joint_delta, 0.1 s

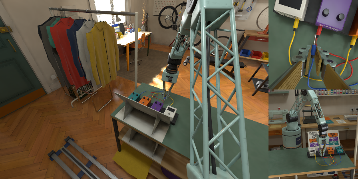R joints 25 45 101 3 41 13, 720 -305 89, -9 8 -99, 65 76 0, 11. Torso joints 155. Base. Camera 62 185 777, 75 -23 -62, -29 -96 0

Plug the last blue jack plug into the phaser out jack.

R486508491522506574489 B500500500
